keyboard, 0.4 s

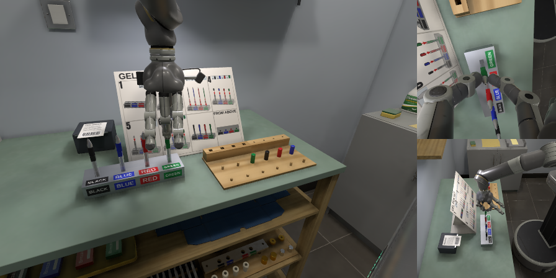R -106 243 519, 1 100 -9, 13 -9 -99, 8, tips 0 -19 176, 30 125 157, 0 13 178, -30 125 157. Camera 389, 1 46 89, 100 -3 0

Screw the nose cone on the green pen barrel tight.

> a1 r10 z12 thumb 0 -3 -1 middle 0 6 0
